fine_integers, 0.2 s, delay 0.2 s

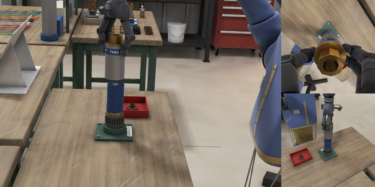R 711 122 334, 1 1 -100, 77 -63 0, 60, tips 0 -39 176, 15 43 178, -15 44 178. Camera 491 1727 750, 7 -94 -34, -99 -9 5
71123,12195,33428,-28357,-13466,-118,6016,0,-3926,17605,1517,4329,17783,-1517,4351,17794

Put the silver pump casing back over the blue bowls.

70801,12071,32352,-28347,-13442,-30,4519,0,-563,16419,1517,1547,17153,-1517,1487,17163
